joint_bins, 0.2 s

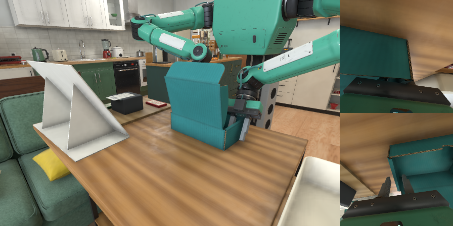R joints 81 17 -112 115 -132 78 -77, 475 1 81, 39 1 -92, -10 99 -3, 32. L joints 74 44 -123 126 18 -81 114, 465 225 25, 56 17 -81, -18 98 8, 32. Torso joints 701. Base. Camera 957 505 303, -58 -74 -35, -78 62 -2

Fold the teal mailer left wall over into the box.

136 142 136 141 149 129 124 75 143 143 138 143 164 145 107 74 129 128 128 128
